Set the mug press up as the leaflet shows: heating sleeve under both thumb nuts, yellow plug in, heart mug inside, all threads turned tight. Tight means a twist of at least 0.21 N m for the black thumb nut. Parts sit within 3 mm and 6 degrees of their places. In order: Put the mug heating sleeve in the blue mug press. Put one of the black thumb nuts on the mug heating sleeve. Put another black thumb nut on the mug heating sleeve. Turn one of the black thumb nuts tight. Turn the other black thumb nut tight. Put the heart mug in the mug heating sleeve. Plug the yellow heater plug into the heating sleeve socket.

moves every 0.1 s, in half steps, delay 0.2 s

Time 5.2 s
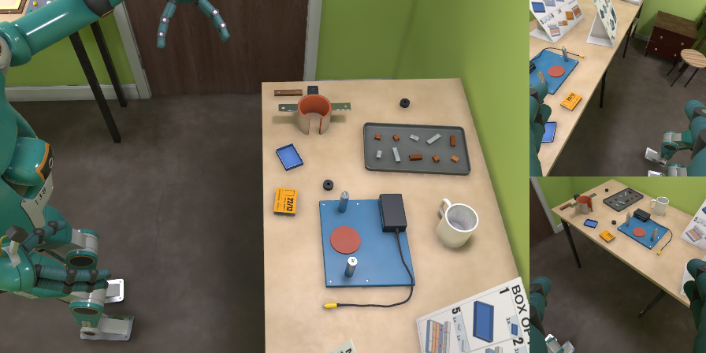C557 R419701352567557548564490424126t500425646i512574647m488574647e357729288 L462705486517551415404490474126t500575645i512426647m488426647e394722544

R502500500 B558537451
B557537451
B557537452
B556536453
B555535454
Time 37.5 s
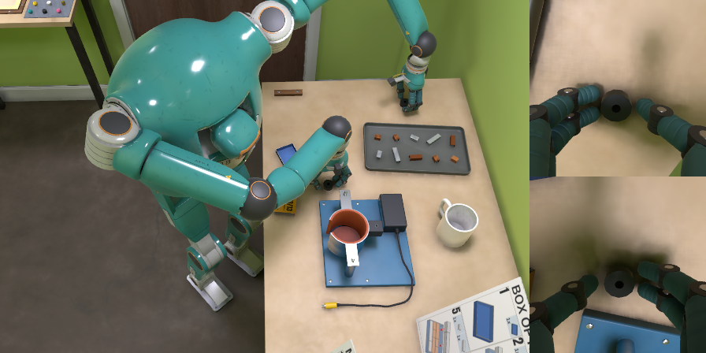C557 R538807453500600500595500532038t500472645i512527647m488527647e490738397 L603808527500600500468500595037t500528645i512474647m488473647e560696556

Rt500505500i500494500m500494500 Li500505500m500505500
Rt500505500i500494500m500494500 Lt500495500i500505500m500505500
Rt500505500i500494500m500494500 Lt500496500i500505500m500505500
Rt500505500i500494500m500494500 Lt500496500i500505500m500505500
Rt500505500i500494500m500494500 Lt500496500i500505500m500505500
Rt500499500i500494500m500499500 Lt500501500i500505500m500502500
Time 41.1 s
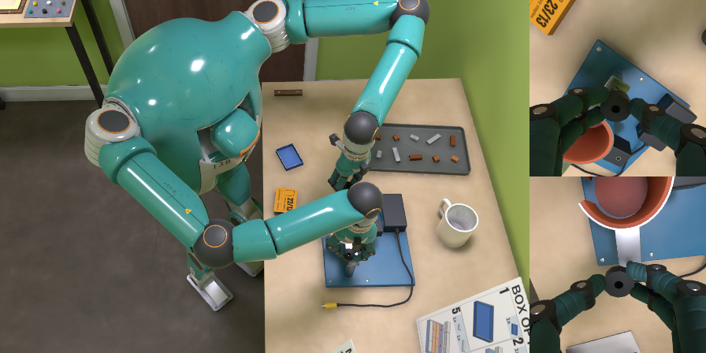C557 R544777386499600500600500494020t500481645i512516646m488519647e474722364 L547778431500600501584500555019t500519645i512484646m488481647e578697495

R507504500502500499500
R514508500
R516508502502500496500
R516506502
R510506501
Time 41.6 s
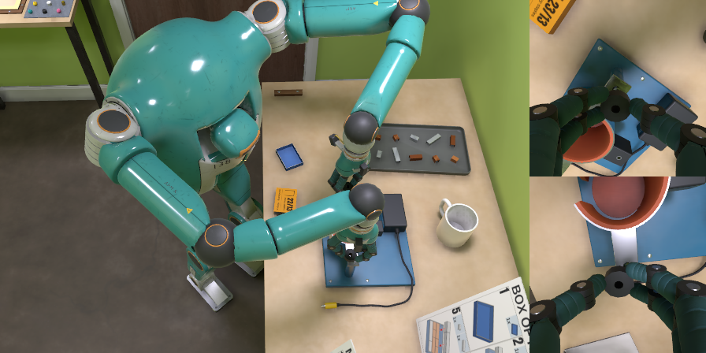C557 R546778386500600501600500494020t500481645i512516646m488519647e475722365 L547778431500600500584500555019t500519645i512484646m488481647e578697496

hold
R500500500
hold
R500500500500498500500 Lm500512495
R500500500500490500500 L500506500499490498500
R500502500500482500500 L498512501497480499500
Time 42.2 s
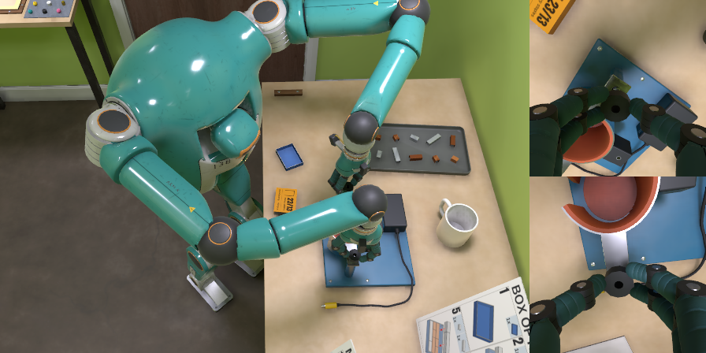C557 R548779386502600501600498494020t500481645i512516646m488519647e475722365 L547778431500600500584500555019t500519645i512484646m488481647e578697496

R499504498500482500500 L498514501498480501500
R499506498498486501500 L501514502498484501500
R500508500 L500512500
R501510502500498500500 L500512500
R500512500 L500514500500498500500
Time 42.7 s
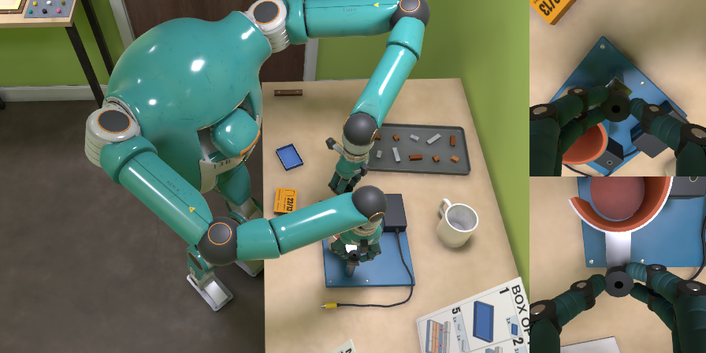C557 R548780386501600501600499507020t500481645i512516646m488519647e475723366 L547781431500600499575501566019t500519645i512484646m488482646e578699496

R500510500 L498518501
R502506499 L499518503500500500500i500504500m500510497
hold
L499512503
hold
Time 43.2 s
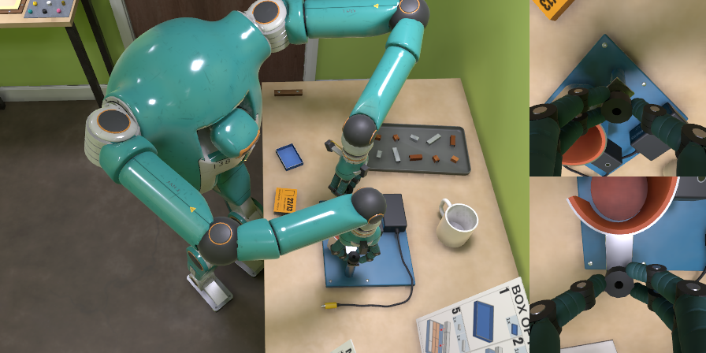C557 R548782386501600501600499508020t500481645i512516647m488518647e475724366 L547782431500600497574502567019t500519645i512484645m488482645e578700496

hold
L499504503
L499498503
L499494503
L499488503i500506498
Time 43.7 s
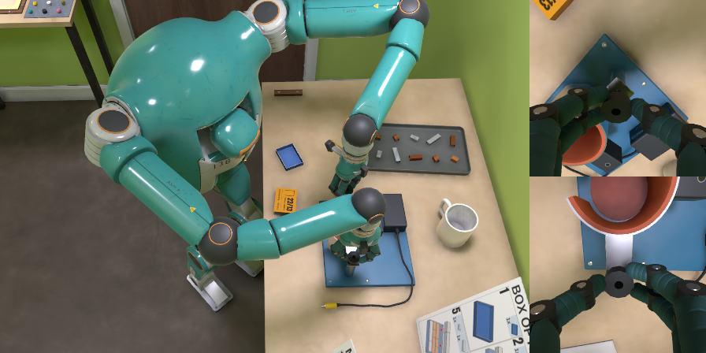C557 R548782386501600501600499508020t500481645i512516647m488518647e475724366 L547782431500600498574502567019t500519644i512484646m488482646e578700496

L500488500
hold
hold
L500506500493500497500
L501510502488500496500
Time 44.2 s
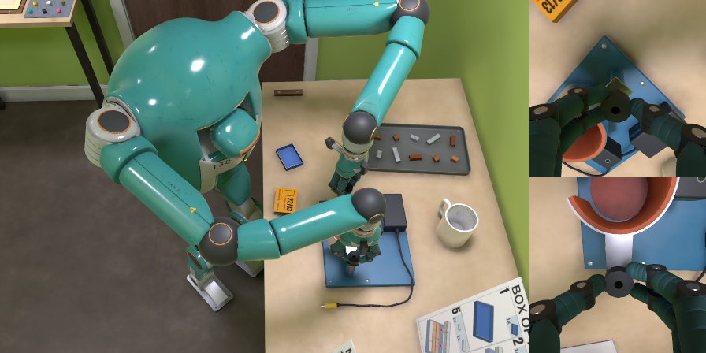C557 R548782386501600501600499508020t500481645i512516647m488518647e475724366 L547780431500600498574501567019t500519644i512483646m488482646e578699497

L501512504489500498500
L500512500
L500514500
L500514500
hold
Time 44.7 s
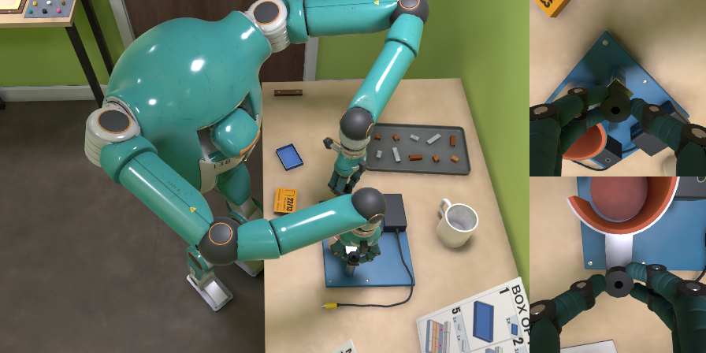C557 R548782386501600501600499508020t500481645i512516647m488518647e475724366 L547783432502600491575505567019t500519644i512483646m488482646e579700499

L502502499
hold
hold
R500502500500546500500t500507498i500496499m500493498 L502502499501546494500t500491497m500509497e498492494
R500502500500590500500t500499500i500499500m500499500 L502504499502592492500t500492497i500505498
R500502500502608499500i500501500m500501500 L502504499503610491500t500493498m500508498
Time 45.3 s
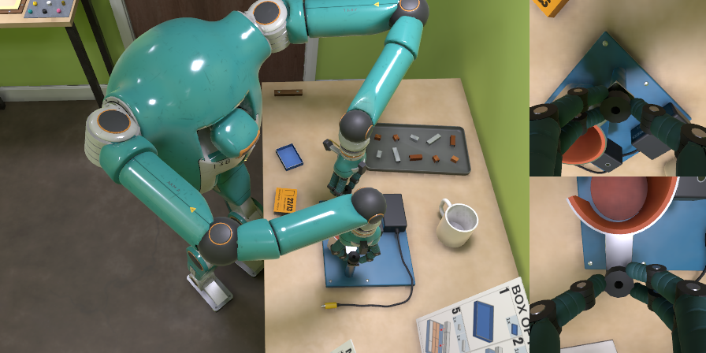C557 R548782386501600501600499495020t500481645i512516647m488519647e475724366 L547784432502600491582503556019t500519645i512483646m488482646e579700499

R500502500502610499500m500499500 L500502500503612491500i500504499m500507498e499496496
R500502500501610502500t500501500m500499500 L500502500503612491500m500508498
R500502500501610502500i500499500 L499504498503612491500t500491497
R500500500500610500500 L497504499503612491500e498494494
R498500501500610500500m500498499e497514502 L497504499503612491500t500491497i500503499m500506498
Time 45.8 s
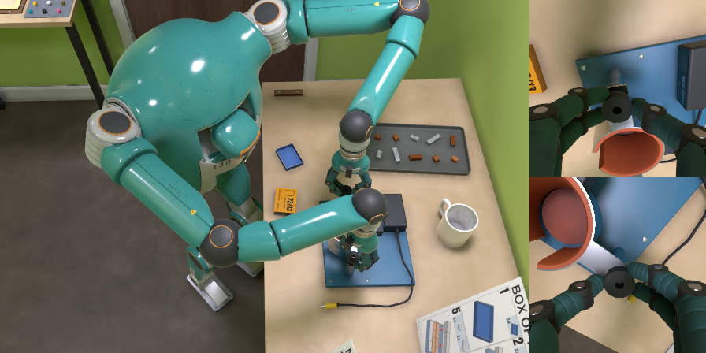C557 R548782386501600501549501413023t500479646i512517647m488520648e476726366 L547784431502600491591495459019t500520645i512484646m488483645e579699498

R498500501502610499500i500498499 L497504499502612492500
R498502501502610499500m500497499 L497502499502612492500t500492497i500502499m500504499
R499500503500610500500t500501499 L497502499501612490500t500491497i500502500e498496497
R499500503500610500500t500502499i500497499 L496504501501612490500t500490496m500505499
R499500503500610500500 L496502501501612490500t500489496i500503499
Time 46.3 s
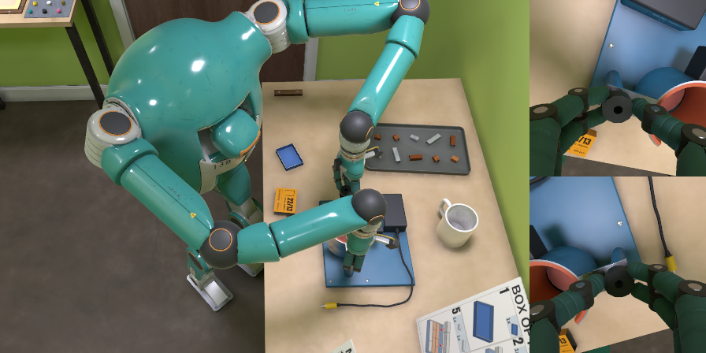C557 R549782386502600501451502413022t500479646i512517647m488520647e475728367 L547784431502600491511491401020t500521645i512484646m488483645e578698498

R499500503502610499500m500497499 L497504502503612491500e499496496
R499500503502610499500 L497504502503612491500t500490497i500504499
R499500503502610499500 L495502503502612492500
R501500504500610500500e503518508 L496502505502610492500e500496500
R501500504500610500500t500503499 L498504504502610492500
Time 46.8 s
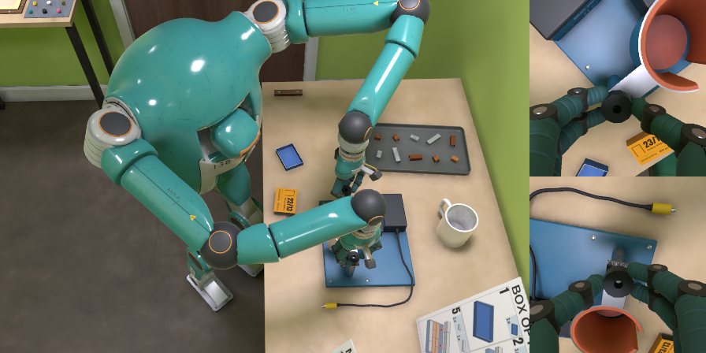C557 R548782385502600501400502497022t500479645i512517646m488519647e475731367 L547784431502600491420496440019t500519645i512483647m488482645e578697497

R501500504502610499500 L499504506503612491500t500492497
R501500504502608499500i500497500 L499502506503612491500t500493497i500505498m500505499e499494498
R501500504500610500500m500498500 L501504504503612491500t500494498
R501500504500610500500 L501504504503612491500t500495498m500505499
R501500502500610500500t500504499 L501502504502610492500t500494498i500506498m500506499e498496501
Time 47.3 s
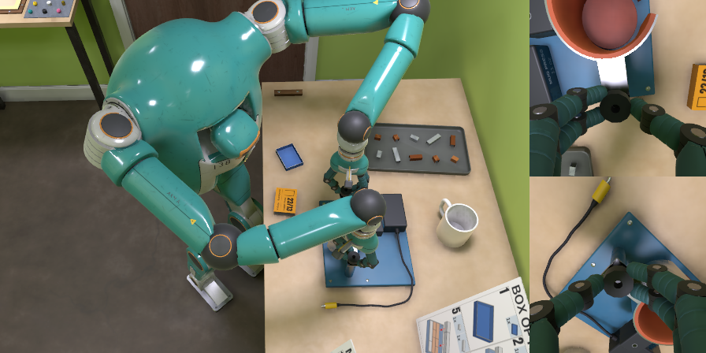C557 R548782386501600500446501584022t500479645i512516647m488519647e475735369 L546784431502600491407505538019t500518645i512482647m488482646e578696497

R501500502502610499500i500498499 L502502503502610492500m500507499
R501500502502610499500t500505499e499504503 L502502503503612491500t500493498i500507497m500508498
R501500502500610500500 L501502502503612491500
R501500502500610500500 L501502502503612491500t500494498m500507498e498496497
R499500503500602500500t500505499 L501502502502604492500
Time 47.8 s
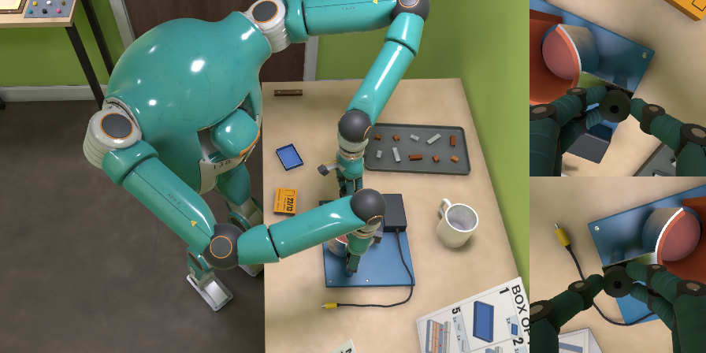C557 R548782386501600501543499590021t500479646i512516647m488519647e476737370 L547784432502600491485509599019t500518644i512482647m488481646e577695497

R499500503500564500500 L500502500501566494500
R501502502500524500500m500499499
Ri500498499
Rt500506498 Lt500493498i500507498m500508498
R500500500t500502498i500502499m500503499 Lt500494498i500505498m500506498
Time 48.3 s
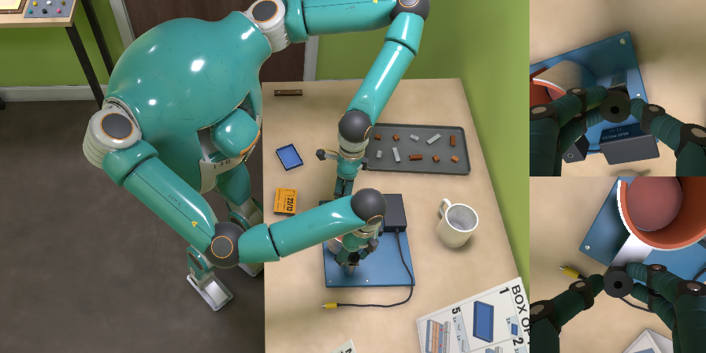C557 R548783386501600501581499559021t500479646i512516646m488519647e476739371 L547784432502600491535507594019t500518644i512482646m488481646e577694497

Rt500498499i500508500m500506500 Lt500498500i500502500m500502500
R500498500500498500500t500496499i500509499m500507499 L498498501501496502500t500501500i500499500m500499500
R500496500500490500500t500496500i500508500m500504500 L498496501499490503500t500502500i500498500m500498500
R499494498500476500500t500496500i500503500 L498494501499476503500t500503500i500497500m500497500
R498494497500440500500t500499501i500500501 L497494499498440504500t500504500i500497500m500497500e499492503
R499498496500404500500t500499501 L499494498497404507500t500502500i500497500
R502500496500388500500m500499500 L499498498498388508500
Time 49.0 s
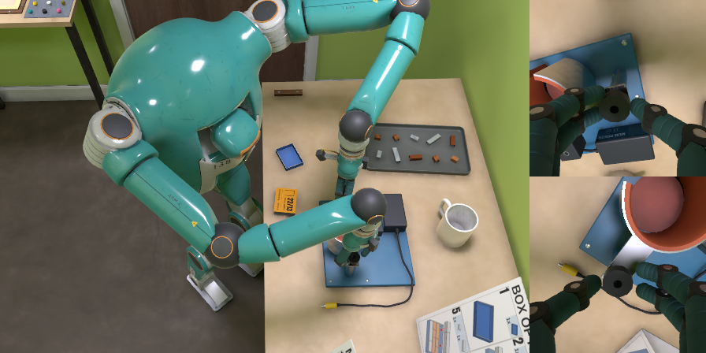C557 R548782386501600501571499570034t500475645i512525646m488525646e475738370 L547783432502600492521508598026t500521645i512479647m488478647e577694497

R503502498500386500500 L499502498498384511500t500501500i500498500m500499500e502502499
R502500499500386500500 L499500498497386509500t500502501
R502500499500384500500 L500500500497386509500m500499500
R503498501499384498500 L500498500497384509500e499502503
R502502499498384501500 L500502500499384510500t500501500
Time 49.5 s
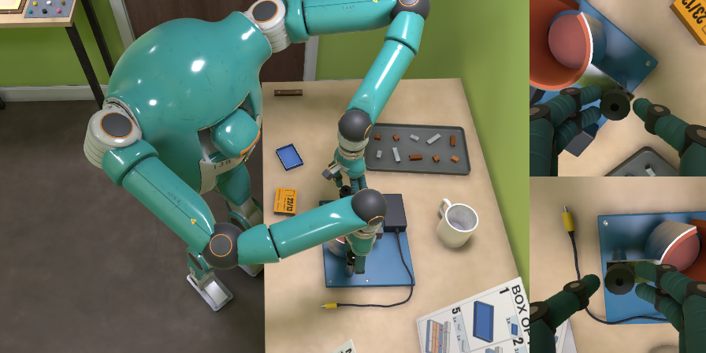C557 R548782385501600501476500597034t500474646i512524647m488525646e475733368 L546783431502600491427508567031t500524645i512476647m488476647e577695497

R503500501498384501500 L501500497499384510500
R503502501500384500500e501494497 L501502497497384509500e501502497
R501500502500384500500 L502500499497386509500
R501500502500384500500 L500500500497386509500
R501498502500384500500 L502500499498384508500e500502500
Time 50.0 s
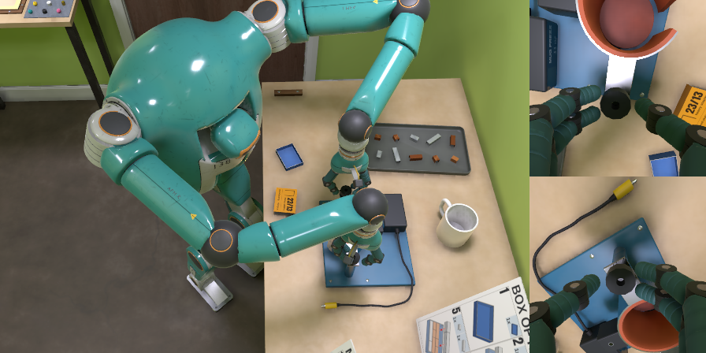C557 R549782385502600501403502525034t500474646i512524647m488525646e476730367 L546783431502600491406499467032t500525645i512476647m488476647e578695497

R501500502498384501500 L500500500499384510500
R501500502500386500500 L502500499497384509500
R498504501500384500500e501498497 L503502501497384509500e501502502
R498500501500384500500 L503500501497386509500
R498498501498384501500 L500500500499386510500
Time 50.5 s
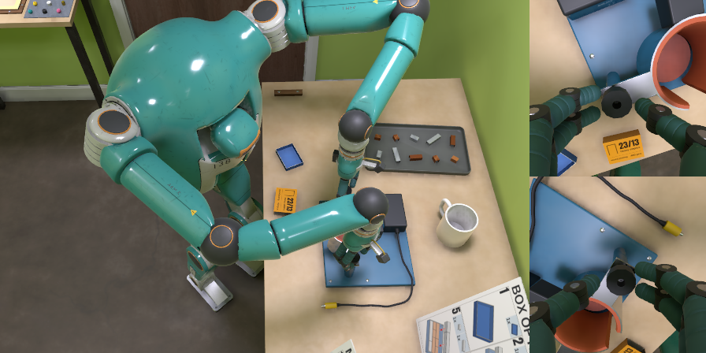C557 R549782386502600501432502427034t500474646i512524647m488525646e476727367 L547783431502600491484491402032t500525645i512476647m488476647e578696498

R498498501498384501500 L500500500499384510500e502502499
R498500501500384500500 L501500502498384508500
R498502501500386500500 L501500502497386509500
R498498501500386500500 L501500502497386509500e499500503
R498500501501384502500 L499500503498384508500
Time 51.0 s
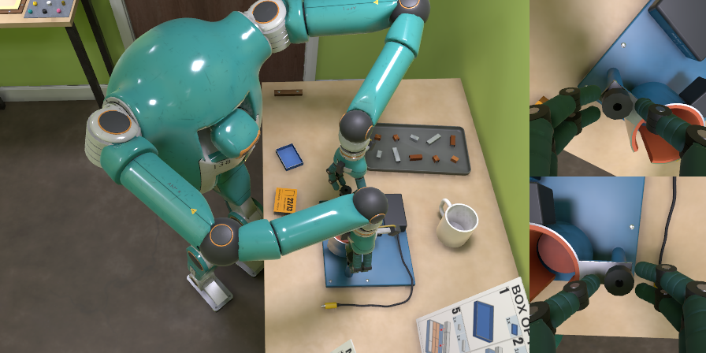C557 R549782386502600501532501405034t500474646i512524647m488525646e476724366 L547783431502600491579493439032t500525645i512476647m488476647e578697498

R497500499498384501500 L498500501498384508500
R496502498498384501500 L498504501498384511500e501504502
R498504497500392500500 L498504501497392509500
R499504498500432500500 L500502500499432506500
hold
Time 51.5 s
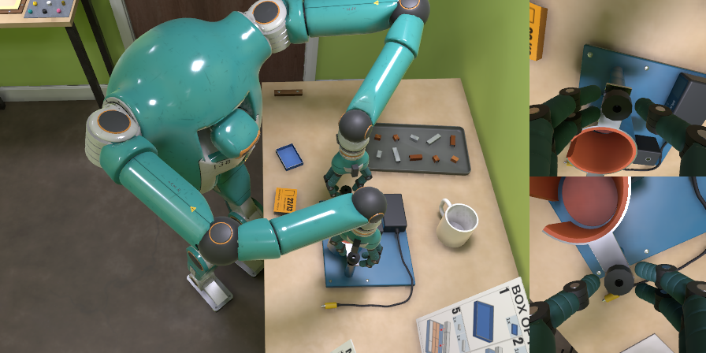C557 R548782386501600501598499482034t500474646i512524647m488525646e475723365 L547783432502600491592502540032t500525645i512476647m488476647e578698498

R500500500500496500500
hold
L500500500500500500500
hold
Rt500505500i500496500m500496500 Lt500496500i500505500m500505500
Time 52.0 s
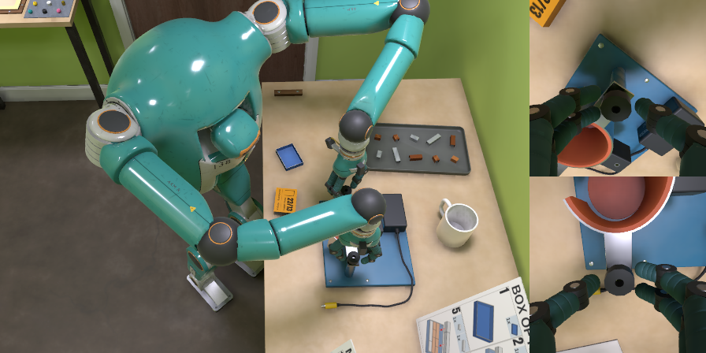C557 R548782386501600501600499503034t500474646i512524647m488525646e475722365 L547783432502600492582503557032t500525645i512476647m488476647e578698498

Rt500506500i500495500 Lt500495500
R501500502500502500500t500506500i500495500m500496500 L500500500500502500500t500495500i500505500m500505500
R501500502500508500500t500502500i500499500m500499500 L500500500500508500500t500497499i500503499m500503499
R501500502500522500500t500506498i500495499m500496499 L500498500499520498500t500490496i500508497m500508497
R501500502500558500500t500512495i500492497m500491497e501510504 L500498500501558494500t500486494i500511496m500511496
R502500503500594500500t500514495i500490497m500490497 L502500499502596492500t500487495i500509497
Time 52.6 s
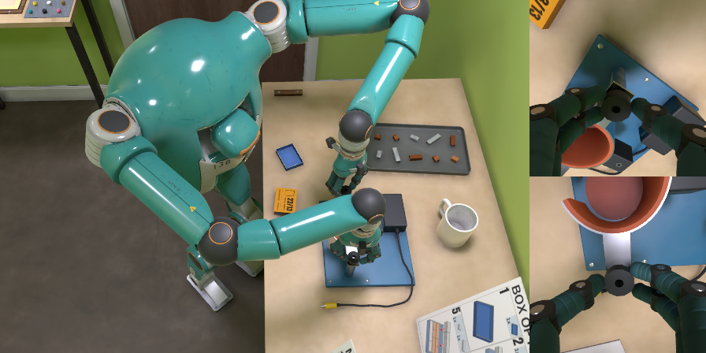C557 R548782386501600501600499495024t500480646i512519647m488521646e475723365 L547783432502600491586503551022t500520645i512482646m488481646e578698499

R502498503502612499500t500512496i500493498m500492498 L501498497502612492500e498494497
R504498502502616499500i500493498 L499498498502616492500
R504498502502616499500t500511496m500493498 L499498498502616489500t500487495
R506498501500616500500t500509496i500494498m500494498 L499498498502616489500t500486495m500509497e498494494
R506498501500616500500t500508497i500495498 L499498498503616491500
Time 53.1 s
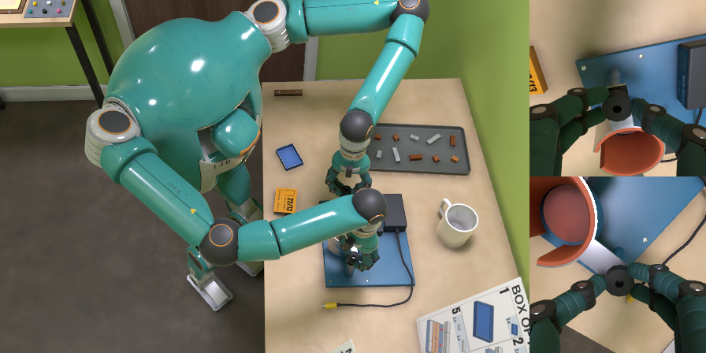C557 R548782386501600501551501414020t500481645i512517646m488519646e475725366 L547783431502600491590494457020t500520645i512484645m488482646e578698498

R506498501499616498500i500496499m500495499 L499500498502616492500
R504498499501616497500 L497500499501616490500e498494497
R504498499501616497500 L497500499501616490500t500488495i500506498m500508498
R503500498502616499500t500507498i500495498 L496500501503616491500m500507498
R503500498500616500500t500506498 L496498501503616491500i500505499e498494497
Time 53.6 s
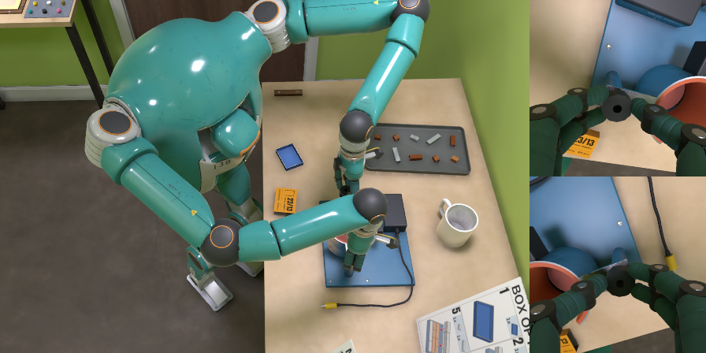C557 R549782386502600501449502414021t500482645i512518646m488520646e476727366 L547783431502600491505491401019t500520645i512484645m488483645e578696497

R503500498500616500500 L496500501502616492500t500488496
R502500496499616498500t500505498e499516503 L497500502502616492500
R501500497499616498500 L497500502502616492500e500494500
R501500497502616499500 L498500504502616492500t500491496m500507498
R499500498502616499500 L498500504503616491500t500492497
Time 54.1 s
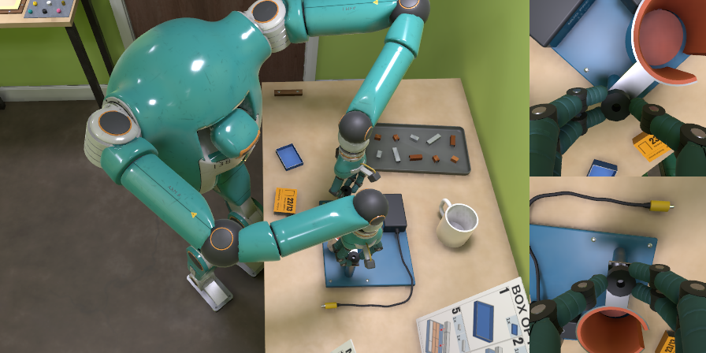C557 R549782385502600501400502504021t500482645i512518646m488520647e476730367 L547783431502600491414497449019t500519645i512482646m488482646e578696497

R499500498500616500500 L498500504502616489500t500493497m500506498e498494501
R500500500500616500500 L499500503502616492500
R498500501500618500500t500506498m500493498 L501500504502616492500
R498500501500618500500 L501500504503616491500m500507498e500494500
R498500501500616500500 L501500502502616489500
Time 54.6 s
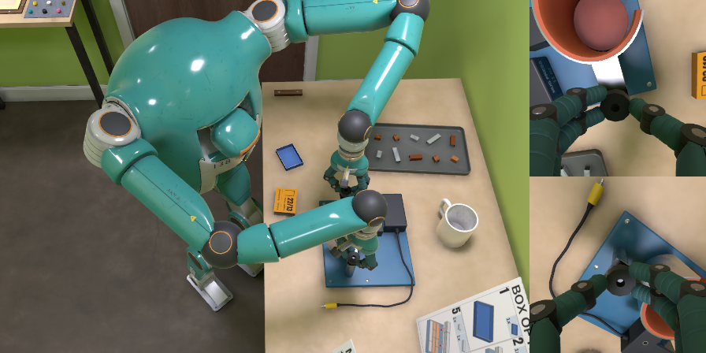C557 R548782385501600501457500590021t500482645i512518646m488520646e475733368 L546783431502600491414506551020t500518644i512482647m488481646e577695497

R499500503500616500500 L501500502502616489500
R499498503500616500500e500522512 L501500502502616492500t500492498i500508497m500509498e498494501
R499500503500616500500 L501500502502616492500
R499500503500608500500 L501500502502608492500m500509497
R499500503500568500500 L500500500501568494500
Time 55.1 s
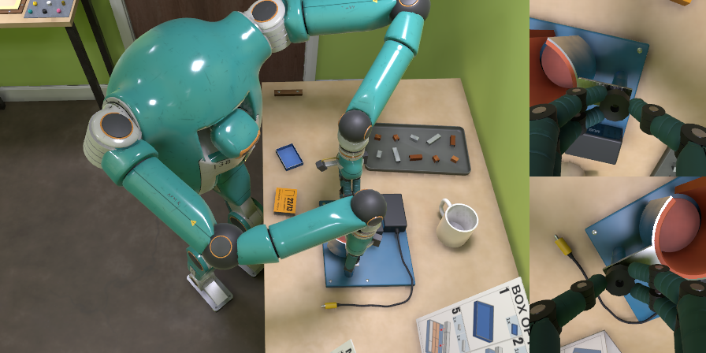C557 R548782385501600501559499581020t500481645i512518646m488519646e475738370 L547784432502600491505509599020t500518644i512482647m488481647e577694497

L500500500501526497500t500494498i500507498m500507498
R501500502500504500500 Li500506498m500506498
Lt500495498i500505498
Rt500505498i500497499m500496498 Lt500496499i500504499m500505499
Rt500502500i500499500m500499500 L500500500500498500500t500499500i500501500m500502500
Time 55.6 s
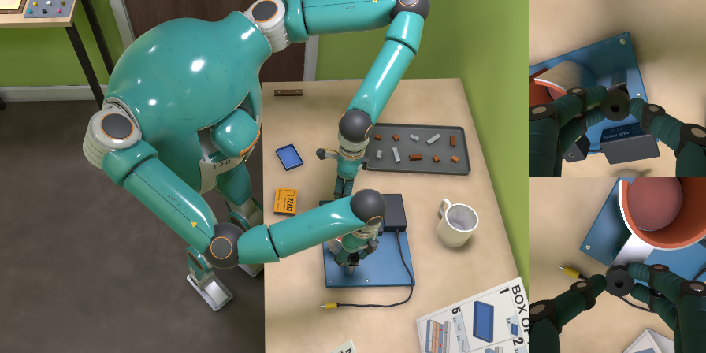C557 R548782386501600501581499559020t500481645i512517646m488519646e475739371 L547784432502600491535507593020t500519645i512482646m488481647e577694497

R500498500500496500500t500499500i500501500m500501500 L498498501500496500500t500501500i500499500m500499500
R500496500500490500500t500498500i500503500m500503500 L498498501498490501500t500502500i500498500m500498500
R500496500500476500500t500497500i500504500m500504500 L500496500499476503500t500503500i500497500m500497500
R499498498500440500500t500497500i500504500m500504500 L499496498499440506500t500504500i500496500m500496500e499494498
R501500497500406500500m500502500 L499498498497406507500t500502500
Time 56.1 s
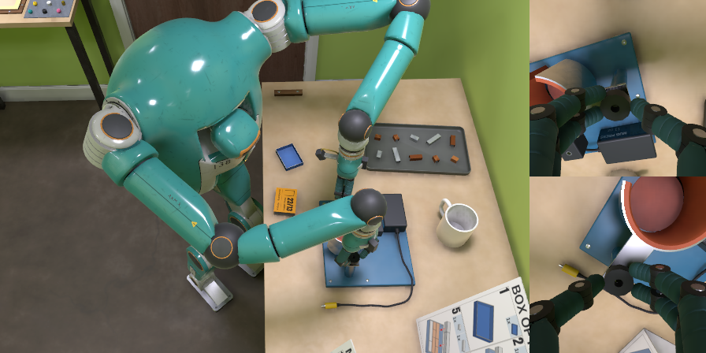C557 R548782386501600501575499566026t500478646i512520646m488522646e476739371 L547783432502600491526508596025t500521645i512480647m488478647e577694497

R502500496500388500500t500498500i500502500m500501500 L499500498498390508500t500502500i500497500m500498499
R502498496500384500500i500502500m500501500 L500500500497386509500e500502500
R502500499500386500500t500499500 L499500498497386509500t500502501
R502500499499386498500 L499500498497386509500
R504498499499384498500 L499500498499384510500e499502496
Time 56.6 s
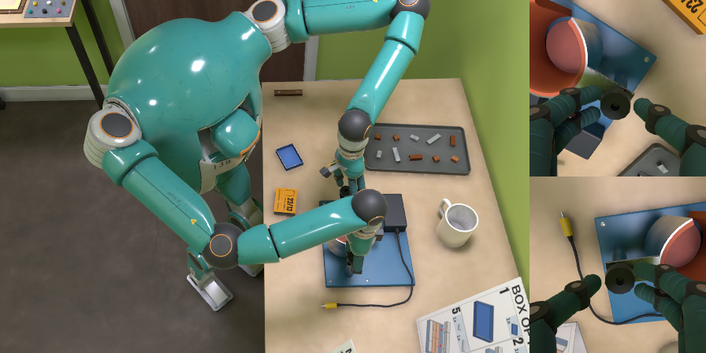C557 R548782385501600501487499599032t500475646i512524646m488524646e475734368 L546783431502600491435508575031t500524645i512476647m488476646e577694497

R502500499498384501500 L500500500499384510500
R503500501498384501500 L501500497497386509500
R503500501500384500500 L502502499497386509500e500504500
R504500502500384500500 L502500499498384508500
R501500502500384500500e501494502 L502498499498384508500
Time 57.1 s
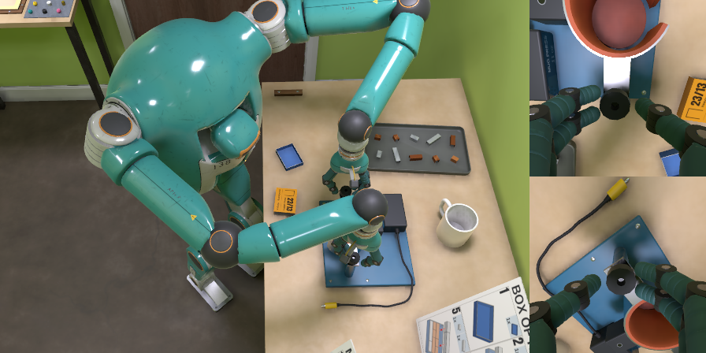C557 R549782385502600501406502535032t500475646i512524646m488524646e476730367 L546783431502600491402500479033t500526646i512476647m488475646e577695497

R501500502498384501500 L502500499497386509500
R501500504500386500500 L502500499497386509500e500502500
R501500504500386500500 L501502502499386510500
R498500501500384500500 L503500501498386508500
R498498501500384500500 L503498501497384509500e499500503
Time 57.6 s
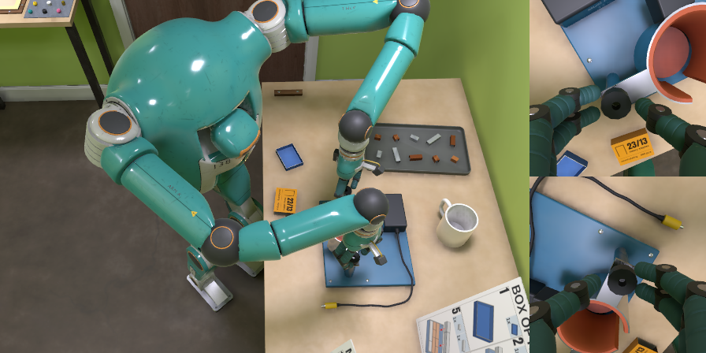C557 R549782386502600501424502435032t500475646i512524646m488525646e476728367 L547783431502600491471492405033t500526646i512476647m488475646e578696497

R498500501498384501500 L501500502497384509500
R498500501498384501500 L500500500498386508500
R498500501500384500500 L500500500498386508500e500502500
R496500501500384500500 L500500500497384509500
R496498501500386500500 L499500503497386509500e501500504
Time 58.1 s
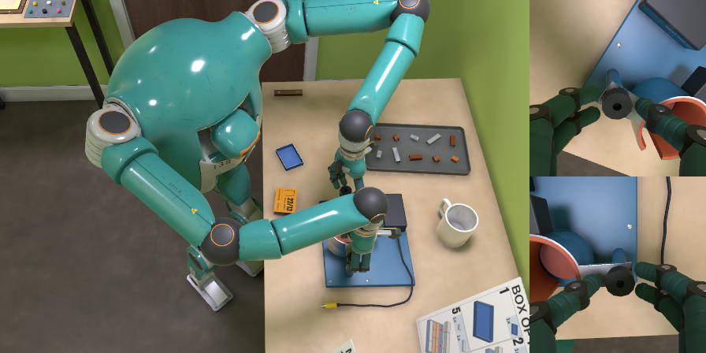C557 R549782386501600501522501402032t500475646i512524646m488525646e476725366 L547783431502600491570492429033t500526646i512476647m488475646e578697497

R498502501500384500500 L501502504498386511500
R499500498498384501500 L501500502498384511500
R498500497498384501500e500500500 L498502501498386508500e500502500
R498504497500392500500 L498504501498394508500
R499504498500432500500 L497502499499432506500
